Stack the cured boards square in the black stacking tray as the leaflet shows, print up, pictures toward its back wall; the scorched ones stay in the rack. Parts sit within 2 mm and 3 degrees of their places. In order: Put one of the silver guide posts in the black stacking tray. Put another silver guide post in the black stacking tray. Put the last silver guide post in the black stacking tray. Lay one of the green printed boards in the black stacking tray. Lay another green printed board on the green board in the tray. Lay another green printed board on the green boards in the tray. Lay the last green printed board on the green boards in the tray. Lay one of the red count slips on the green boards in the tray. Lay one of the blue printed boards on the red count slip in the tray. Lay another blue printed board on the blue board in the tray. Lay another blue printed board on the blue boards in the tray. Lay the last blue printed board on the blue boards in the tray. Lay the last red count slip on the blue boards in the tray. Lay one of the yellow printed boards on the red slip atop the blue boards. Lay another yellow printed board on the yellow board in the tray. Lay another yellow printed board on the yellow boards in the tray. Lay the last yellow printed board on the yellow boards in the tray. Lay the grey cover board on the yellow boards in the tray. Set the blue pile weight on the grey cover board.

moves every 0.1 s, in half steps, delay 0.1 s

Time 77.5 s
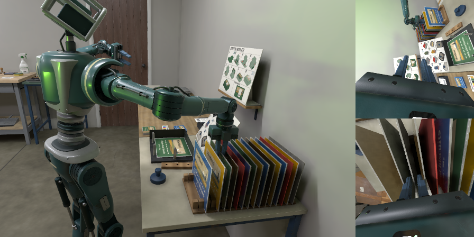C520 R553610453498600499598502517015e500542404 L438529566581530450486593533033e322534599

hold
R500500500
hold
hold
hold
hold
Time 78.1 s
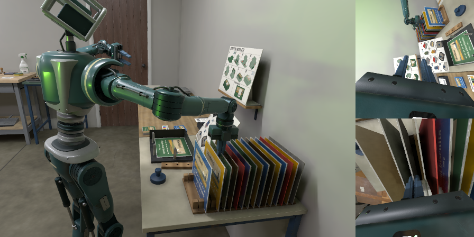C520 R553610453497600499598503517002e500542404 L438529566581530450486593533033e322534599

hold
R502484501
R502466501501500498500
R501440506504500498500e493508495
R501420513508500498500e493508493
R499402536525502503500e497506498
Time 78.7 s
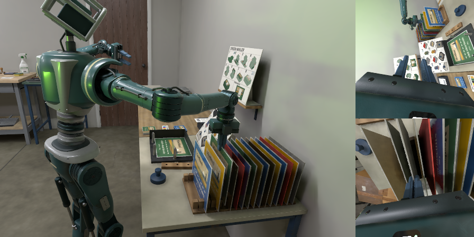C520 R553602454497600501598503517002e499543403 L438529566581530450486593533033e322534599

R493396559541502507500e498506499
R490400581554502510500
R487410596562502512500
R484418611570502512500
R481422618574502512500
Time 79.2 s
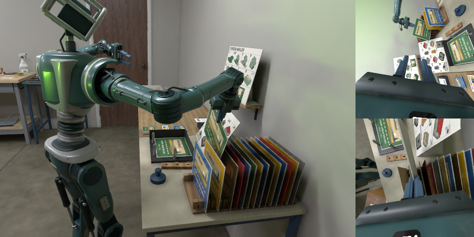C520 R551576473491590543599502517002e499544403 L438529566581530450486593533033e322534599

R479424622573504514500
R476428619568502518500
R455444610545494534500
R434464603519486550500
R417476596499478560500
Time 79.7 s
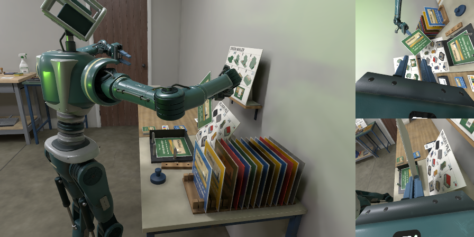C520 R542559502475552581597514521002e501542405 L438529566581530450486593533033e322534599

R407482592489472565500
R406482590486470566500e548450592
R407478589486470566500e544456601
R410474588486472566500e538472607
R411476587485472567500e532488612
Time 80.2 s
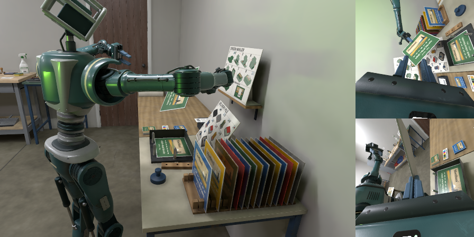C520 R519553526430532564565566538002e514530426 L438529566581530450486593533033e322534599

R412474588487472569500e525504615
R415472587488472567500e517512616
R417472584487472564500
R428474576489474558500
R448482557491482545500
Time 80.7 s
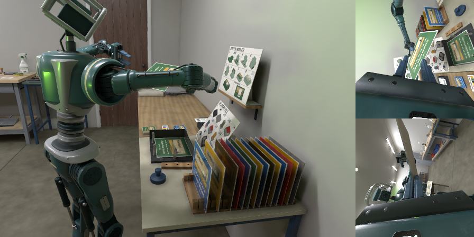C520 R497547549409489541506593537002e519531456 L438529566581530450486593533033e322534599

R468488536495488528500
R484492516498496513500
R495498504499498504500
hold
R500500500
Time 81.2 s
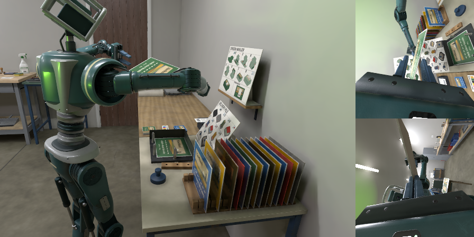C520 R491545555410475535486593533002e519536468 L438529566581530450486593533033e322534599

hold
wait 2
L514514497e509498504
L528530495498500499491e519502508
L544538486
L549536478
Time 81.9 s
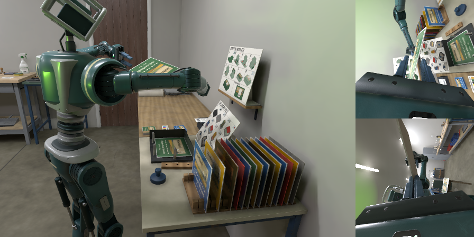C520 R490544555410475534486593533002e519536468 L441531566581530450486593533027e324534599

L545524478
L531514483
L516506491
hold
hold
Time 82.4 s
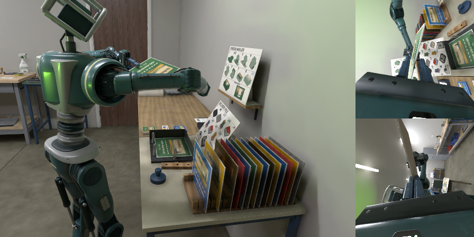C520 R491545555410475534486593533002e519536468 L451537561581529450486594533024e333535602

L500500500501500498476
hold
hold
hold
hold
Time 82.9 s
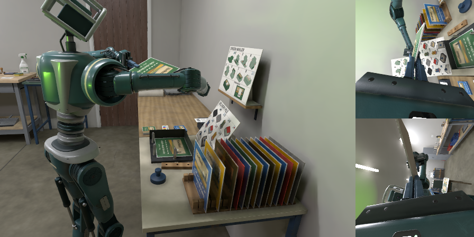C520 R491545555410475535486593533002e519536468 L451537561582529450487593533003e333535602

hold
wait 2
R500498500500500500522
hold
R500500500
L500498500
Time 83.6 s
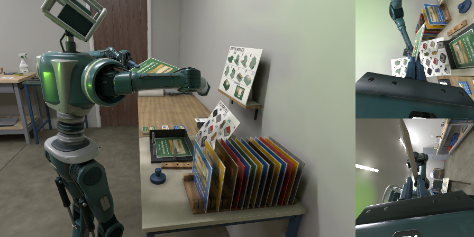C520 R491544555410475535487593533017e519536468 L451538561582529450486593533002e333535602

hold
hold
R508502496
R523506492e500502500
R550514481e499502502 L504504498499498502500
R578524469500502500500 L515516493498494506500
